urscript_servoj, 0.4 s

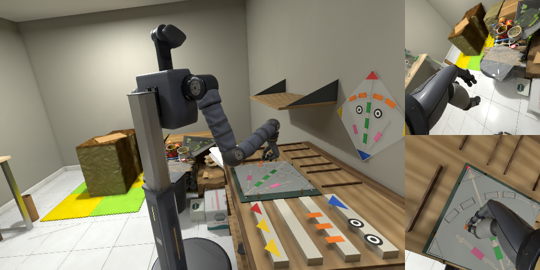R joints -2 21 13 105 31 -101 51, 393 -328 939, -25 60 -76, 51 -58 -63, 0, tips 15 40 124, 17 51 125, 7 45 63, -10 42 56, -22 41 51. L joints 69 77 -83 122 53 -108 134, 400 439 1109, 0 0 -100, 0 -100 0, 33, tips 15 -23 125, 24 -71 126, 6 -71 125, -10 -40 66, -21 -39 59. Torso joints 887. Base. Camera -591 -859 1427, 67 69 -27, 69 -72 -11
servoj([-0.0412, 0.3743, 0.2307, 1.8289, 0.5360, -1.7608, 0.8969]) # right
rq_move(255) # right
set_thumb([0.015, 0.040, 0.124]) # right
set_index([0.017, 0.051, 0.125]) # right
set_middle([0.007, 0.045, 0.063]) # right
set_ring([-0.010, 0.042, 0.056]) # right
set_little([-0.022, 0.041, 0.051]) # right
servoj([1.2072, 1.3411, -1.4545, 2.1360, 0.9185, -1.8817, 2.3429]) # left
rq_move(168) # left
set_thumb([0.015, -0.023, 0.125]) # left
set_index([0.024, -0.071, 0.126]) # left
set_middle([0.006, -0.071, 0.125]) # left
set_ring([-0.010, -0.040, 0.066]) # left
set_little([-0.021, -0.039, 0.059]) # left
set_torso([0.887])
set_base([0.000, 0.000, 0.0000])

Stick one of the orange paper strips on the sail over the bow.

servoj([-0.0334, 0.2207, 0.1521, 1.8649, 0.3023, -1.7025, 1.4220]) # right
rq_move(254) # right
set_thumb([0.016, 0.050, 0.121]) # right
set_index([0.019, 0.040, 0.121]) # right
set_little([-0.021, 0.041, 0.051]) # right
servoj([1.2083, 1.3390, -1.4537, 2.1395, 0.9197, -1.8867, 2.3463]) # left
set_index([0.024, -0.070, 0.126]) # left
set_middle([0.006, -0.070, 0.125]) # left
set_base([0.000, 0.000, 0.0002])
